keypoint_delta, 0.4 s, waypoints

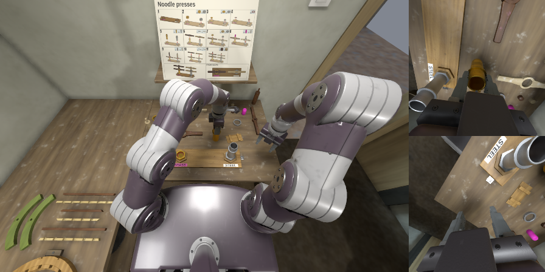R 295 598 334, 0 100 -1, -76 1 65, 59. L 67 624 449, 0 100 0, -1 0 100, 38. Base. Head 0 57. Camera 747, 0 84 54, 100 0 0

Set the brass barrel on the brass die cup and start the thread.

R499499499 L415458452478501485522501517 B500500500 E499500
